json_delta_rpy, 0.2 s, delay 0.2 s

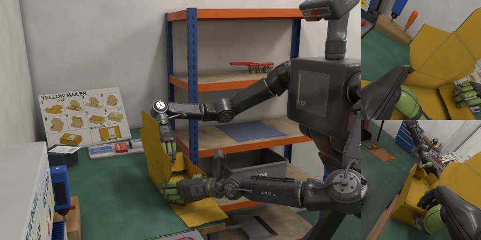R 552 -238 64, 0 17 -99, 2 99 17, 24, tips 16 29 123, 21 67 124, 4 70 124, -13 71 121, -27 73 109. L 568 -38 65, 8 -96 -25, -99 -10 10, 96, tips 18 21 118, 21 -117 118, 4 -114 121, -13 -114 117, -28 -107 100. Base. Camera 819 932 556, -25 -93 -27, -96 26 -3

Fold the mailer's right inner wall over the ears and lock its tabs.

{"right": {"position": {"x": 0.0, "y": 0.4, "z": 0.1}, "grip": 0.31, "thumb": {"thumb_x": -0.4, "thumb_y": -3.2, "thumb_z": 1.0}, "index": {"index_x": 0.1, "index_y": 1.2, "index_z": 0.3}, "middle": {"middle_x": 0.0, "middle_y": 1.3, "middle_z": 0.3}}}
